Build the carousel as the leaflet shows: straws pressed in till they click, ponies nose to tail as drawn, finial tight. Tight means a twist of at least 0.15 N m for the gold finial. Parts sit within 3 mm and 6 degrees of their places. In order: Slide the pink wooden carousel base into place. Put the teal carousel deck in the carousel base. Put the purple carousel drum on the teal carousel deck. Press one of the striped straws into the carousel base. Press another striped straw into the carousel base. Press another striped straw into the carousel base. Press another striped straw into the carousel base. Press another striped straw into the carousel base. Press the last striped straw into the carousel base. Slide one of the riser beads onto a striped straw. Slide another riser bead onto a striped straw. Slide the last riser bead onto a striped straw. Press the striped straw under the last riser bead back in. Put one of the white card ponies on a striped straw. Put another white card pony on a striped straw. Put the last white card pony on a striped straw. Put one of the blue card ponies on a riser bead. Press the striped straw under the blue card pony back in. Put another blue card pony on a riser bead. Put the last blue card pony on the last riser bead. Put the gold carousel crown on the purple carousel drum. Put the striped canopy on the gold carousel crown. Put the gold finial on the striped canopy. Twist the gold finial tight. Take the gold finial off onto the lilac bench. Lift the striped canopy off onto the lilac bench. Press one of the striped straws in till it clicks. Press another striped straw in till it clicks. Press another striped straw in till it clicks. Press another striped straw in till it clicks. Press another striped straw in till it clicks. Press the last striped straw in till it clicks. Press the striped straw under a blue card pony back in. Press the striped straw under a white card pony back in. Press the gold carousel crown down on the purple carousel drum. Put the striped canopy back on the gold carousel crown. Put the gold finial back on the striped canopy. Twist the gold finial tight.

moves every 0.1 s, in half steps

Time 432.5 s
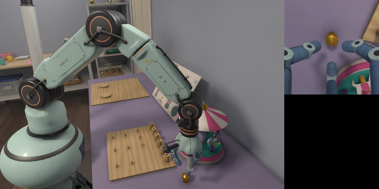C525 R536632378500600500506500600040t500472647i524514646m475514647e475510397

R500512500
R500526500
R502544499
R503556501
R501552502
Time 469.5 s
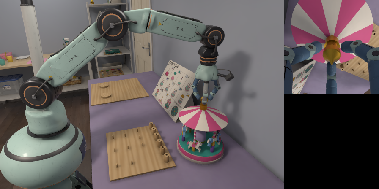C525 R562586424500600500403500477036t500474646i522513646m477513646e476509419

R500496500500464500500
R500496500500432500500
R500498500500404500500
R500498500500392500500
R500498500500388500500
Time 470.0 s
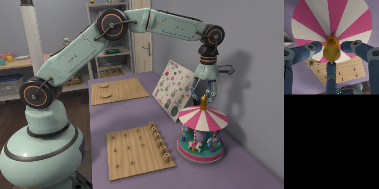C525 R562586424500600500446500416036t500474646i522513646m477513646e476509419

R500498500500390500500
R501498502500390500500
R501500502500388500500
R500500500500388500500
R499500498500388500500
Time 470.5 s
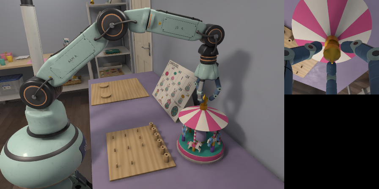C525 R562585424500600500545500411036t500474646i522513646m477513646e476509419

R500500500500388500500
R500500500501388502500
R500500500501390502500
R500500500500390500500
R500500500500388500500
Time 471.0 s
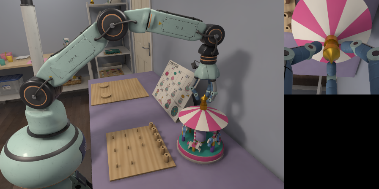C525 R562585424500600500600500493036t500474646i522513646m477513646e476509419

R500500500500390500500
R500500500500388500500
R500500500500388500500
R500500500501390502500
R500500500501388502500
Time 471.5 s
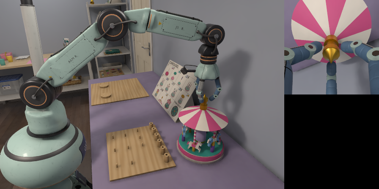C525 R562585424500600500557500582036t500474646i522513646m477513646e476509419

R500500500500388500500
R500500500502388499500
R500500500502388499500
R500500500500388500500
R500500500500388500500
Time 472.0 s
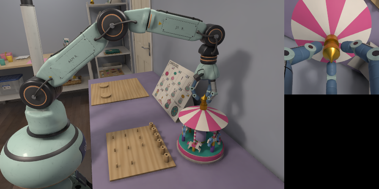C525 R562585424500600500467500594036t500474646i522513646m477513646e476509419

R500500500500388500500
R500500500500390500500
R500500500500390500500
R500500500500398500500
R500500500500434500500
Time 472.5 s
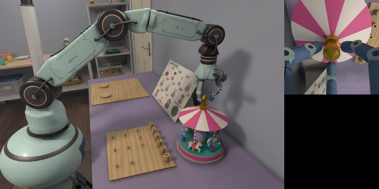C525 R562585424500600500401500516036t500474646i522513646m477513646e477510419

hold
hold
hold
Rt500505500i496498500m504498500
hold
Rm504498500
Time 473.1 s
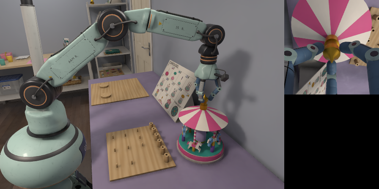C525 R562586424500600500401500512029t500478647i520511646m480511646e476509419

Rt500505500i496498500m504498500
Rt500501500i496498500m504498500
Rt500499500i501500500m504498500
Rt500504498i496497498m504497498
Rt500512495i487493493m512493493
R500500500t500515494i484491492m515492492
hold
Rt500512495
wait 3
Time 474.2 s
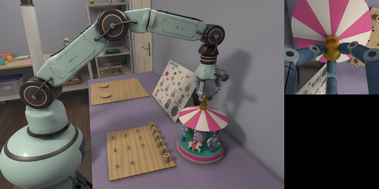C525 R562586424500600500401500512024t500480646i518510646m483510646e476509419

R500500500500502500500
R500500500500508500500
R500500500500534500500
R500502500500574500500
R500502500500600500500
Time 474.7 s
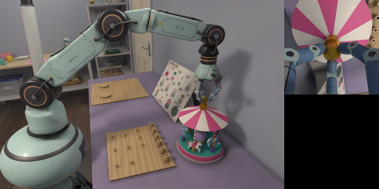C525 R562586424500600500412500548024t500480646i518510646m483510646e477510419

R498502501500608500500t500513494i484491492m514491492
R498504501500610500500t500514493i482490490m516490490
R498504501500612500500t500516492i480489489m518489489
R498502501500608500500t500517492i480488488m520489488
R500502500500600500500
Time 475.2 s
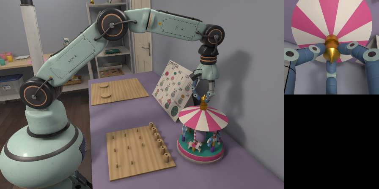C525 R562586424500600500494500600023t500480646i517510646m483509646e476509419

R498502501500592500500
R498502501500584500500
R499502503501578502500
R499502503501572502500
R499502503500570500500
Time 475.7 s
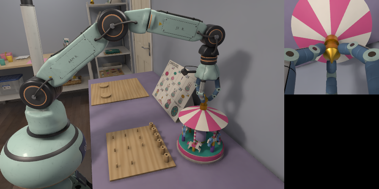C525 R562586423500600500558500581023t500480646i517510646m483509646e477510419

R499502503500570500500
R499502503500568500500
R499502503500568500500
R499502503500566500500
R499504503500568500500
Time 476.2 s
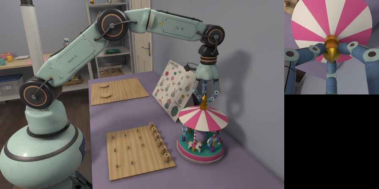C525 R562586423500600500597500525023t500481646i517510646m483509646e476509419

R501504502500568500500
R501502502500566500500
R501502502500566500500
R501502502500566500500
R501502502500566500500
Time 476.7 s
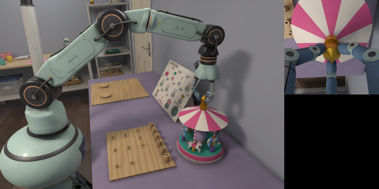C525 R562586423500600500593500463023t500481646i517510646m483510646e476509419

R501502502500564500500
R501502502500566500500
R501502502500566500500
R501502502500566500500
R501502502500564500500
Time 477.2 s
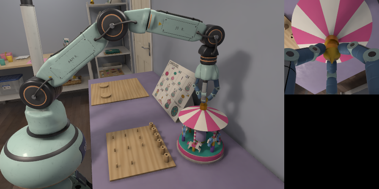C525 R562586424500600500555500417023t500481646i517510646m484510646e476509419

R501502502500562500500
R501502502500558500500
R501502502500552500500
R501502502500544500500
R501502502498538501500
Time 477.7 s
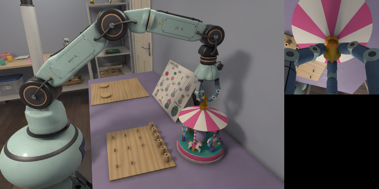C525 R562586424500600500510500400023t500481646i518510646m484510646e476509419

R503502501498532501500
R502502499500526500500m518487488
R500502500500518500500
R502502499500512500500
R503502501500510500500
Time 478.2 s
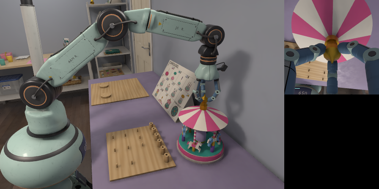C525 R562586424500600500491500400023t500481646i518509646m484511646e476509419

R500502500500510500500i478489488m517486489
R502502499500510500500
R502500499500498500500
hold
hold
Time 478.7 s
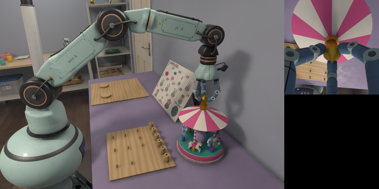C525 R562586424500600500489500401023t500481646i518509646m484510646e476509419

hold
hold
R501502502500508500500i478490488m517485488
R501502502500516500500
R500502500500520500500
R500502500500520500500
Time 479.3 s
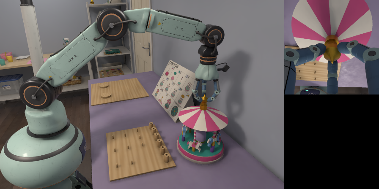C525 R562586424500600500478500402023t500481646i519508646m485511645e476509419

R502500499500514500500
Rt501516492i476493488m515483489
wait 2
Rt500508496i487496495m508491495
Rt500501500i500499500m501500500
Rt500498500i502501500m498501500
R501502502t500496500i504502500m497502500
Rt500489500i509506500m491504500
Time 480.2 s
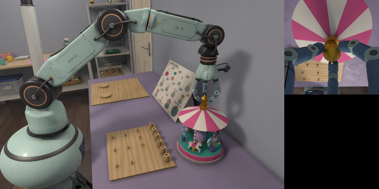C525 R562586424500600500474500403030t500477646i522509646m482514646e476509419

Rt500482500i514511500m482507500
Rt500486500i510509500m485506500
Ri506506500m491503500
hold
hold
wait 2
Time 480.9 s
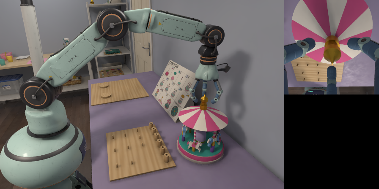C525 R562586424500600500474500403060t500462646i533518646m467519646e476509419

R500494500
R500486500
R500470500
R499450498
R493432499
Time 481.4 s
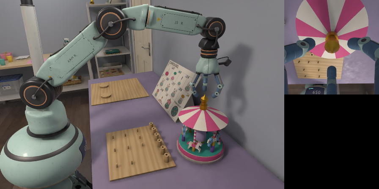C525 R562578424500600500474500403060t500462646i533518646m467519646e475508419

R482420499
R474422500
R470432499
R473448498
R482464499
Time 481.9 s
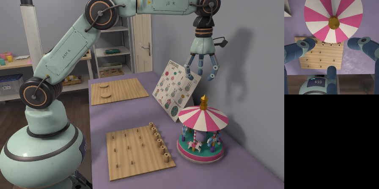C525 R555560423501600500474500403060t500462646i533518646m467519646e469500419

R491482499
hold
hold
hold
hold
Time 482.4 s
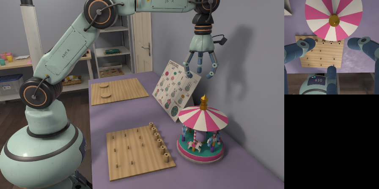C525 R554559423500600500474500403060t500462646i533518646m467519646e468499419

hold
hold
hold
hold
hold
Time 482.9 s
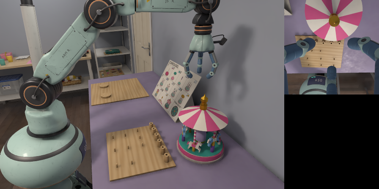C525 R554559423500600500474500403060t500462646i533518646m467519646e468499419

done
